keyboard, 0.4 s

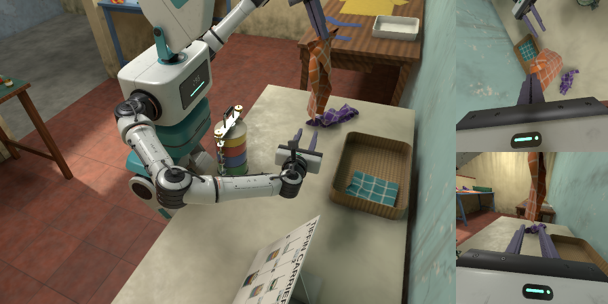R 218 660 809, 37 11 92, 93 1 -38, 37. L 268 399 967, 35 86 -36, -59 50 63, 3. Base. Camera 855, -4 66 75, 100 6 0

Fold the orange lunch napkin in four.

R> d18 f2 w38 i5 q3 l2 L> x3
